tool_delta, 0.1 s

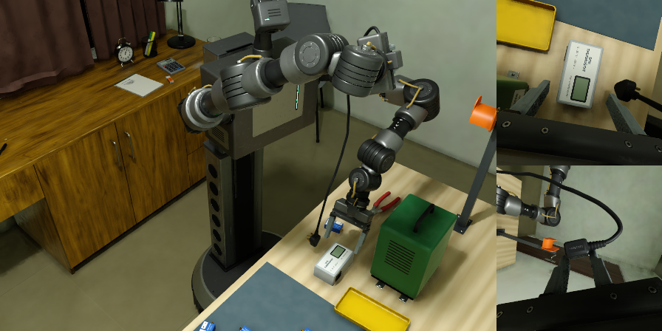R 298 460 930, 52 28 80, -22 -87 45, 32. L 281 1098 997, -26 91 -33, -78 0 62, 92. Base. Camera 1187, 0 63 78, 100 0 0

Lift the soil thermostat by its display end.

R500500500500500500468 L500500500 B500500500
